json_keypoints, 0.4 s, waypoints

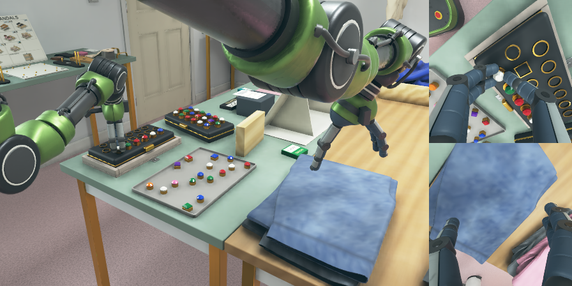R 722 -21 160, 19 6 -98, 91 -39 15, 126, tips 0 -75 146, 12 74 147, -12 74 147. L 410 509 66, 0 0 -100, 34 94 0, 7, tips 0 13 145, 12 -11 146, -12 -12 146. Camera 108 -409 503, 52 74 -42, 82 -57 -1
{"right": {"points": [700.1, -28.4, 278.1, 655.9, 7.0, 149.5, 788.7, -49.9, 171.2], "thumb": [0.0, -74.8, 145.6], "index": [11.5, 73.6, 146.7], "middle": [-11.5, 73.6, 146.7]}, "left": {"points": [409.5, 508.8, 185.7, 414.5, 521.3, 65.7, 405.1, 495.7, 65.7], "thumb": [0.0, 12.5, 144.9], "index": [11.5, -11.1, 146.3], "middle": [-11.5, -12.5, 146.1]}}

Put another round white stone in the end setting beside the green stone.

{"right": {"points": [700.0, -28.5, 278.2, 655.8, 7.0, 149.7, 788.6, -50.0, 171.3]}, "left": {"points": [409.8, 508.5, 183.6, 416.0, 524.3, 63.6, 404.2, 492.2, 63.6], "thumb": [0.0, 16.9, 144.2], "index": [11.5, -15.1, 146.0], "middle": [-11.5, -16.6, 146.0]}}
